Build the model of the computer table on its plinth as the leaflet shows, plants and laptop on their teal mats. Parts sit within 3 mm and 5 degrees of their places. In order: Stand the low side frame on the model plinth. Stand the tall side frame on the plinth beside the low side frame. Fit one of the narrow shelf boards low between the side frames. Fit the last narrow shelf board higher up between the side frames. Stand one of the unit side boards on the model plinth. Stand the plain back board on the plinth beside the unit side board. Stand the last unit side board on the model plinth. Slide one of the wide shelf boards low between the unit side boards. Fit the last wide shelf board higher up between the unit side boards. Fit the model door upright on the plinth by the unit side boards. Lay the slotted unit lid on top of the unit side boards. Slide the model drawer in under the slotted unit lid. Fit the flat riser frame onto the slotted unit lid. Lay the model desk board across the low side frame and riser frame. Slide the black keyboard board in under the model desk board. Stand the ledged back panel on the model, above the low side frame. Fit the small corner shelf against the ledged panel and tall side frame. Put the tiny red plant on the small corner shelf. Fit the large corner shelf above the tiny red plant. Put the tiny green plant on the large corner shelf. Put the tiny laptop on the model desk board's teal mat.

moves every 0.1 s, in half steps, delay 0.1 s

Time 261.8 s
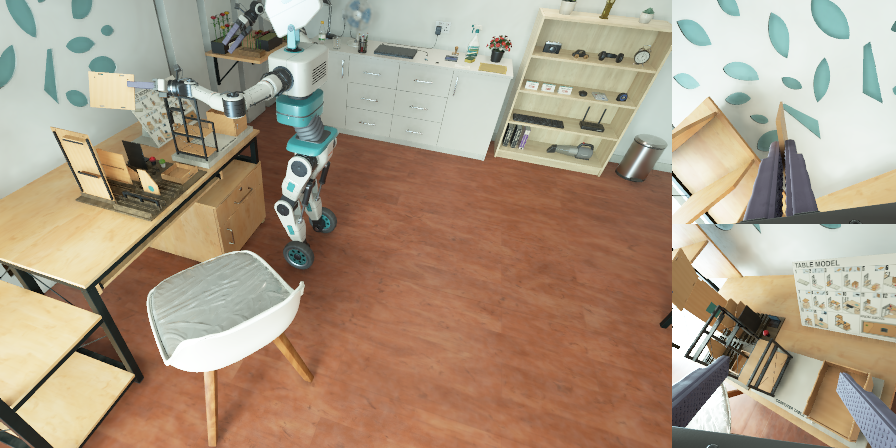C539 R364644807441566454496555584128e455639876 L286648672400497500499547588005e410646622

B499500482
B500500470
R501500502 L499500504 B501500459
L499500504 B500500449
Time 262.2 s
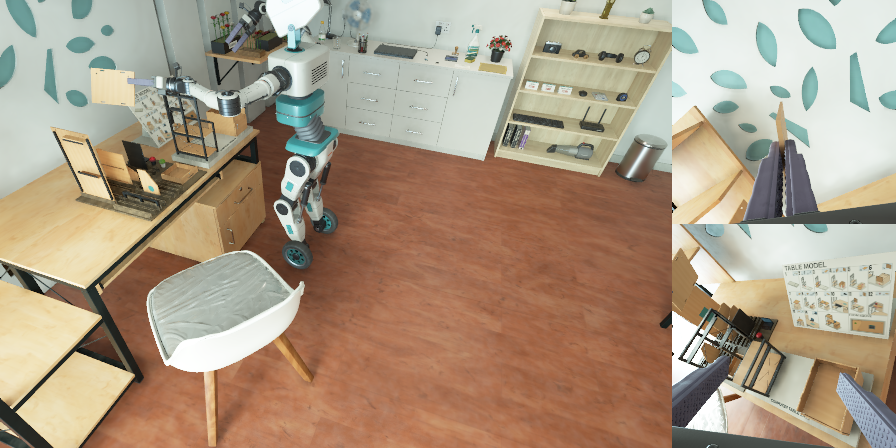C539 R368644814438566458502555584128e462639876 L282648685400497507505547588005e404646626

R501500502 B500500440
L501496502 B500500433
B500500429
L500500502 B500500426
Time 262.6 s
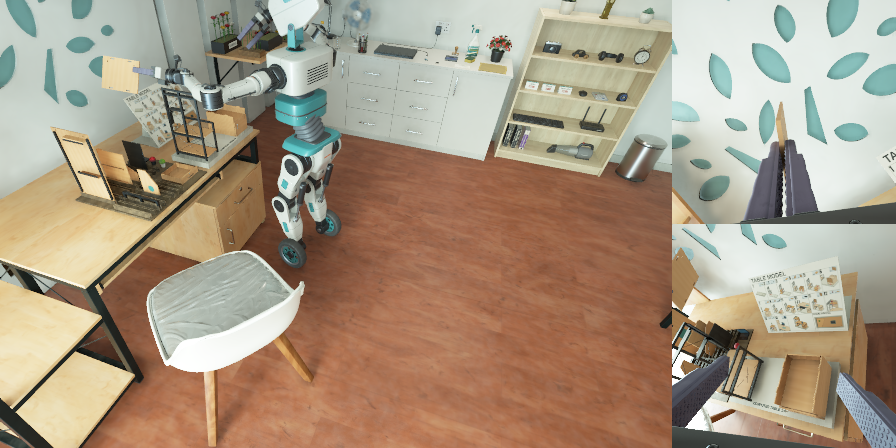C539 R384644834431566471518555582128e486639877 L274648724404497526522547585005e384646641

L502500500 B500500425
B500500427
B500500431
B500500436
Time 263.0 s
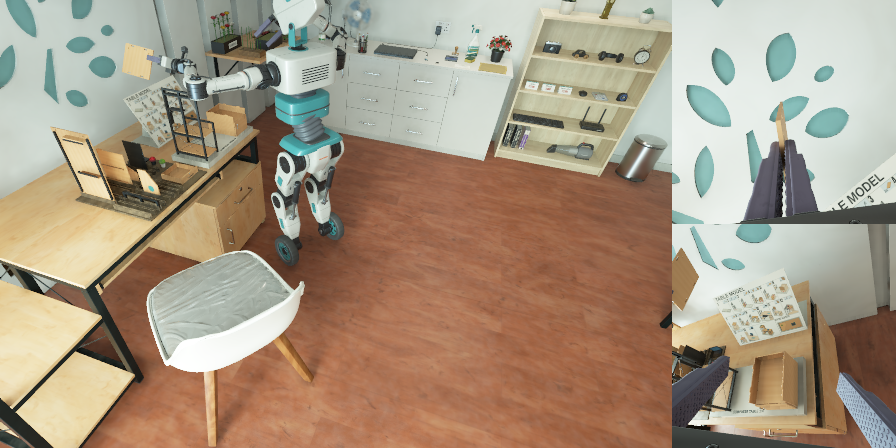C539 R407644853426566487536555576128e517639871 L274648771412497547541547578005e362647665

B500500443
L500498498 B500500453
B500500463
L499500498 B500500474
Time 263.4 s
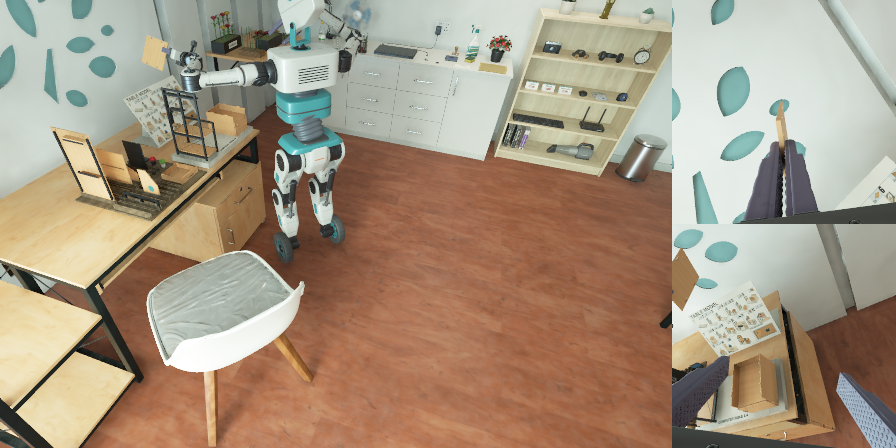C539 R426644863425566500548555569128e538639862 L281648804421497561553547571005e350647687

R498500500 L499500498 B500500487
R496500499 L499500496 B497500496
B489500499
B478500497
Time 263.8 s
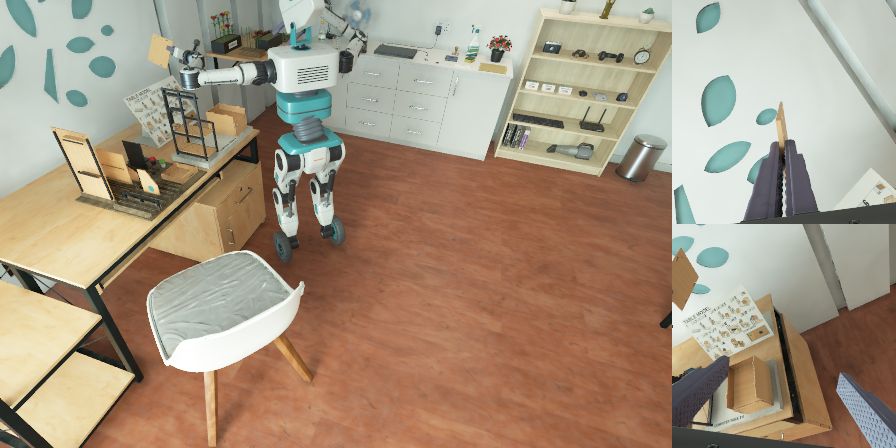C539 R430644864425566502550555567128e544639858 L284648810423497564556547568005e347646692

B467500495
B457500493
B449500492
B443501491
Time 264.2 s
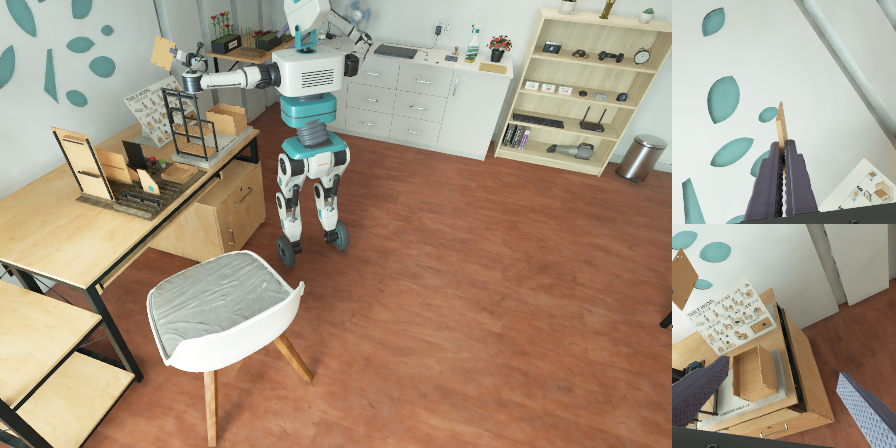C539 R440644850425566504552555566128e552639845 L293648799425497566557547567005e353646682

B438501490
B436501490
B436500490
B439500490
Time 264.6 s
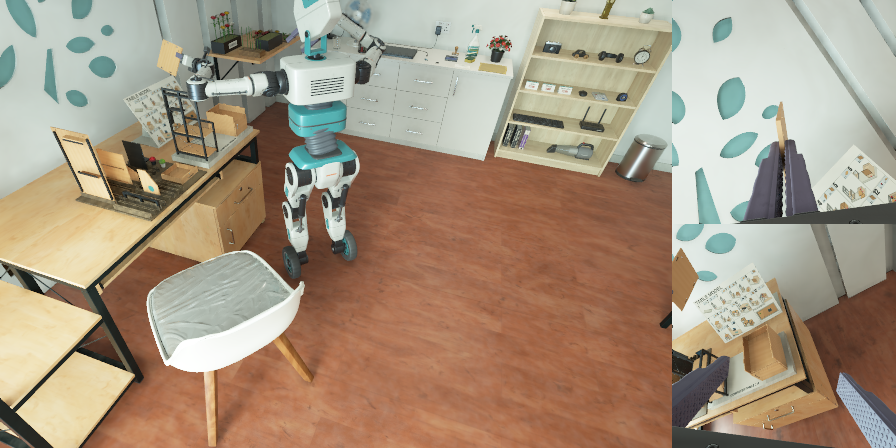C539 R456644826425566506553555564128e568639819 L307648779427497568559547566005e364646661

B443501491
B449501492
B457500493
B466500495
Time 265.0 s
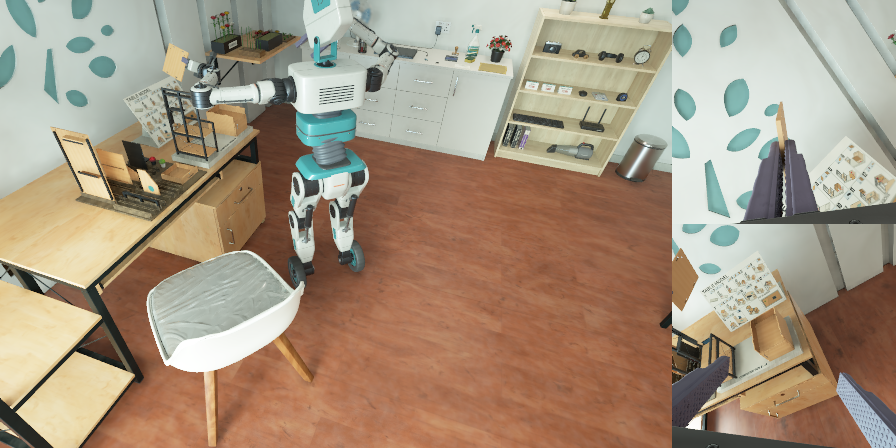C539 R469644805425566508555555563128e582639793 L320648761429497570561547564005e373646642

L499500504 B477500497
B488500498
hold
hold
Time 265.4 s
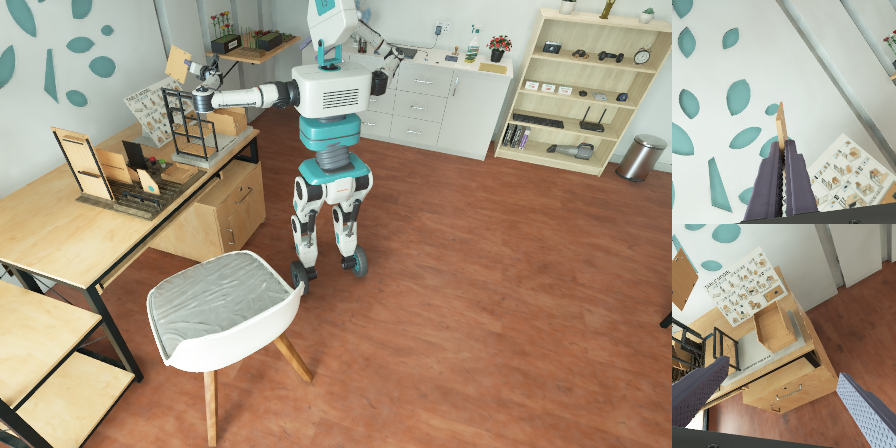C539 R474644797425566509556555562128e588639782 L324647755429497571561547564005e378646633

hold
hold
hold
L510514509494496501500
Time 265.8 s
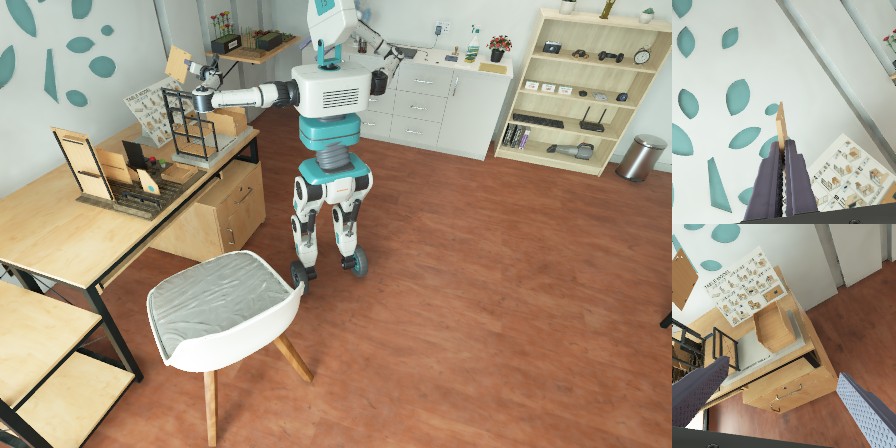C539 R474644797425566509556555562128e587639782 L324648756429497570561547564005e377646633

L520534519487492503500
L533556535480486506500
L545572546474482506500
L551584551468480507500
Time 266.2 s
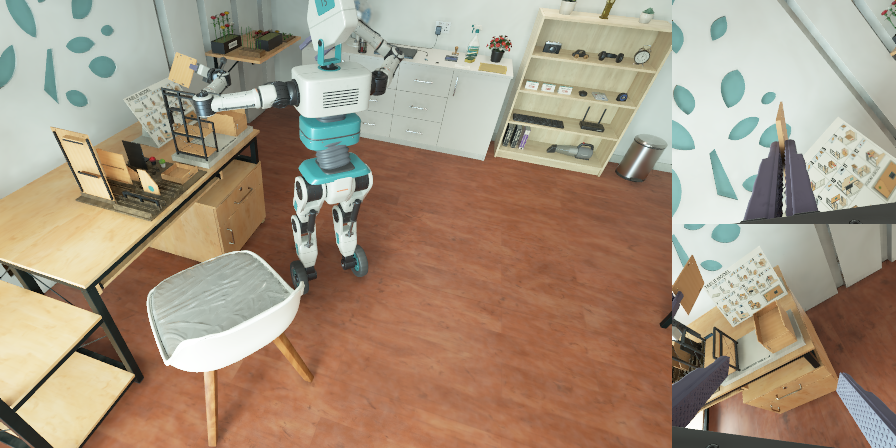C539 R474644797425566509556555562128e587639782 L328655760425502566556554562005e375654640

L555590554466478506500
L557590555465478508500
L557590553465482510500
L557588553466486514500
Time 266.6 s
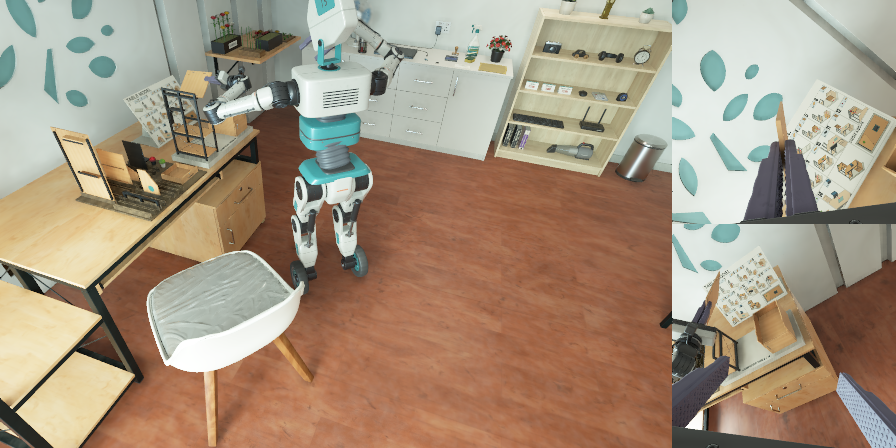C539 R474644797425566509556555562128e587639782 L340674772414514550543572554005e377674666

L557588555467490519500
L558588557468494521500
L556588559468498523500
L556588559468498523500
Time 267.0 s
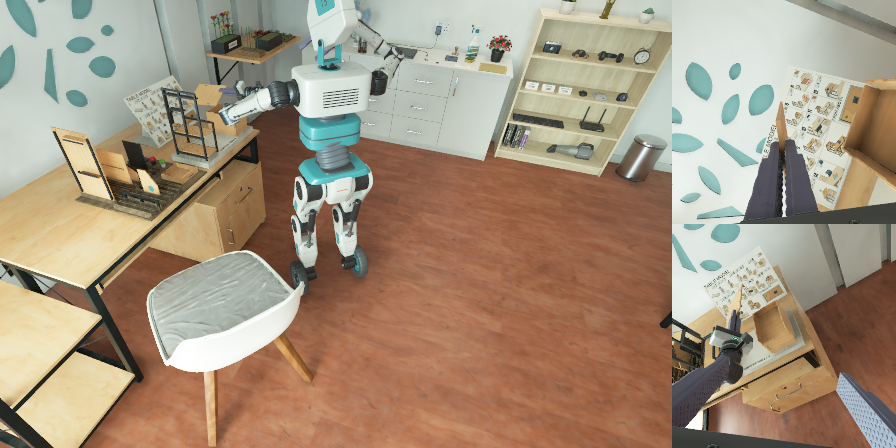C539 R474644797425566509556555562128e587639782 L354697786408511537525591533005e387686688

L554586556468498523500
L553582554468498523500
L548576550471498520500
L536558537478500515500
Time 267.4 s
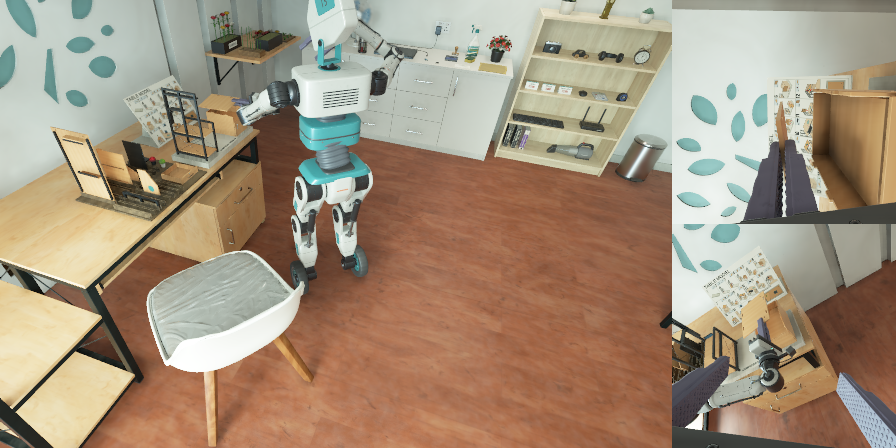C539 R474644797425566509556555562128e587639782 L366715798406502533506599510005e403693705

L523538524486500509500
L510520511493500504500
hold
L498500500
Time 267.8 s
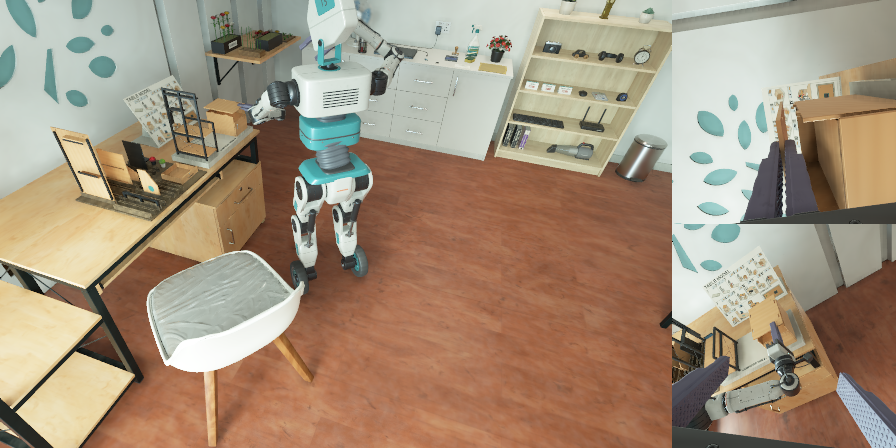C539 R474644797425566509556555562128e587639782 L371722803405499533499600501005e415695713

hold
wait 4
L500498502
hold
hold
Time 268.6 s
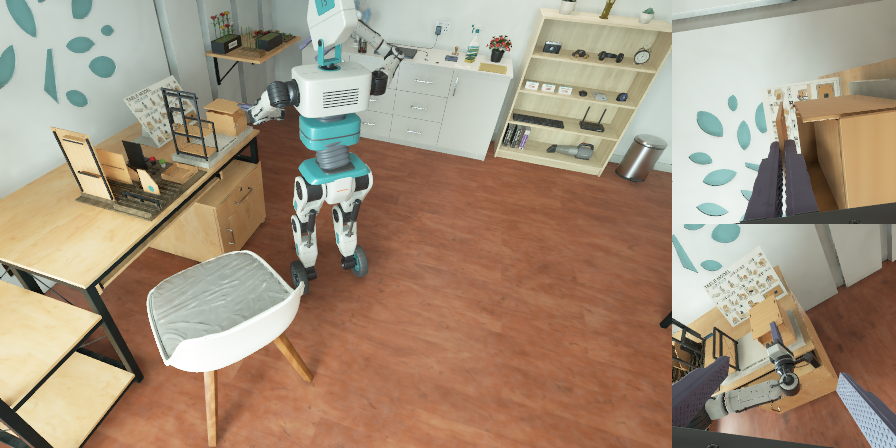C539 R474644797425566509556555562128e587639782 L370722803406499533500600501005e415695713

hold
L500502500498500501500
L500508500496500501500
L502510500496500501500
L502510500496498501500
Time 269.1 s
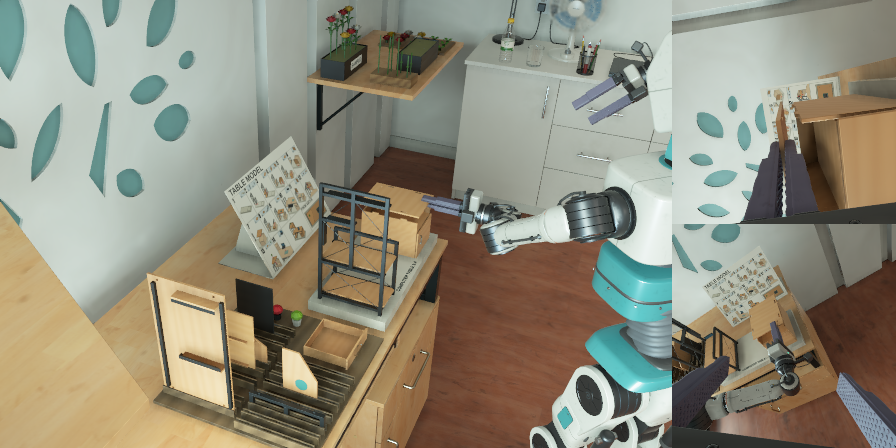C532 R679690703426566515561555557128e791685679 L576769718409500541499600499005e614741625

L502510500495498503500
L500510500
L500512500498500502500
L500510500
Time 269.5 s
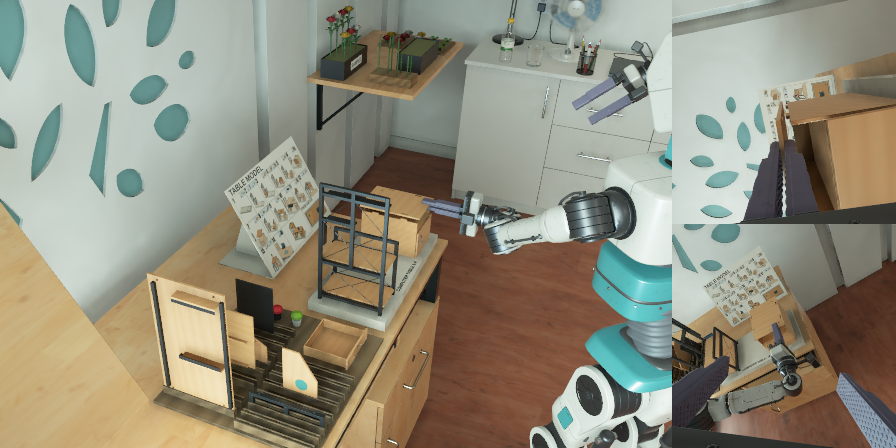C532 R679690704426566515561555557128e791685679 L576771718408500540498600496005e616741626

L502508500498502500500
hold
L500506500498500500500
hold
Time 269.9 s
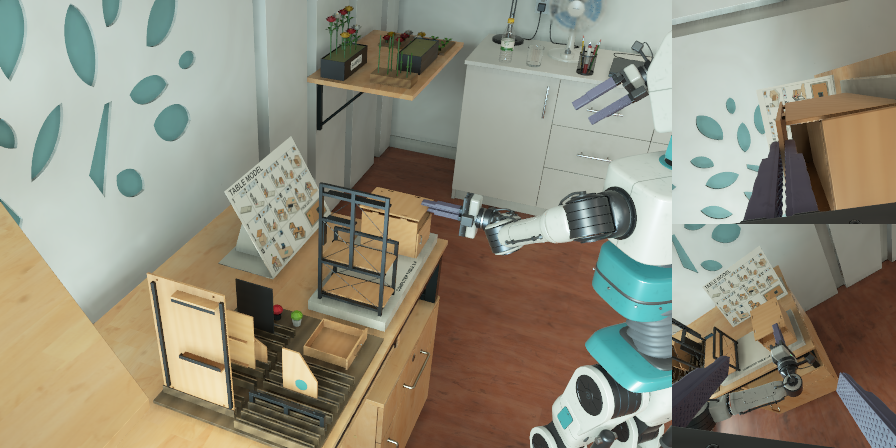C532 R679690703426566515561555557128e791685679 L576772718408499540497600496005e617742626

hold
L500496500
L500488500
L500488500
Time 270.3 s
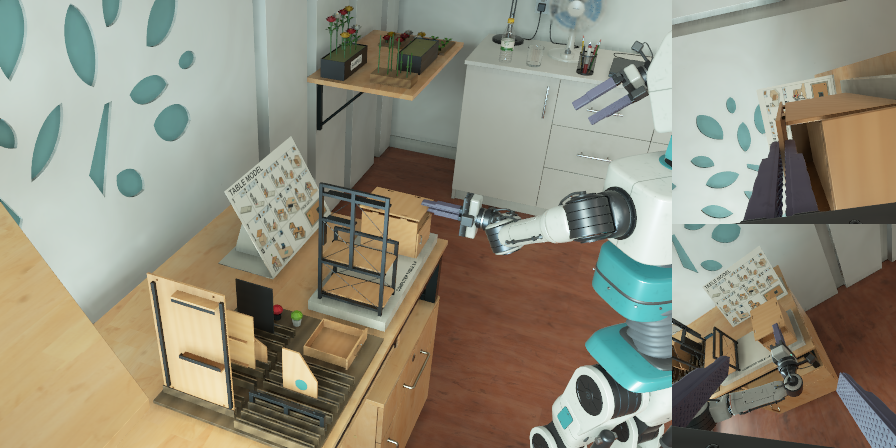C532 R679690703426566515561555557128e791685679 L577772718408500540498600496005e617742626

hold
hold
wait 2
L500500500502500500500
L500504500
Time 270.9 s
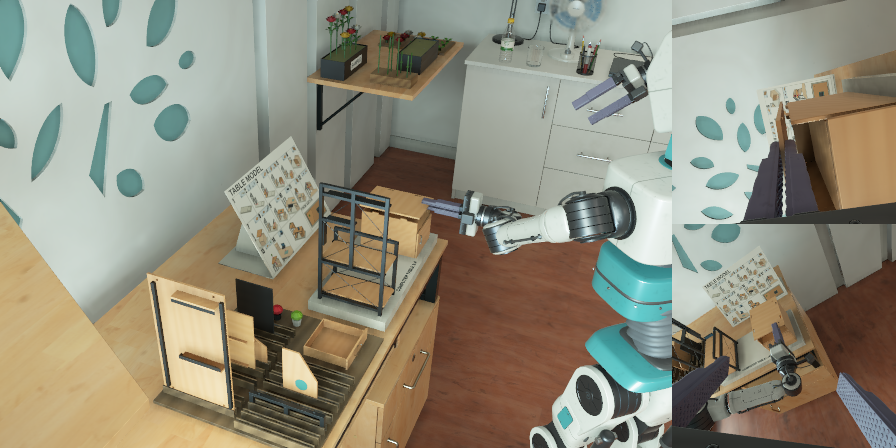C532 R679690703426566515561555557128e791685679 L576771718408500540498600495005e616741626

L500508500
L500510500500500502500
L502508500
L502506500
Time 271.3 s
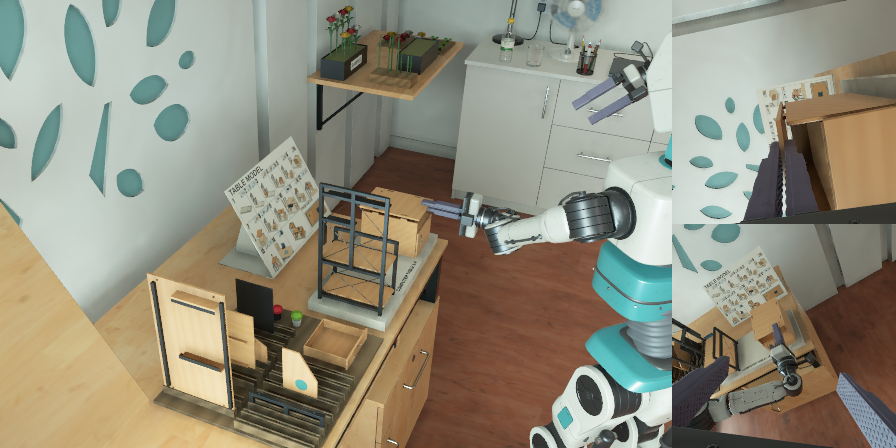C532 R679690703426566515561555557128e791685679 L576772718408500540498600496005e617742626

hold
L500504500496502499500
hold
hold
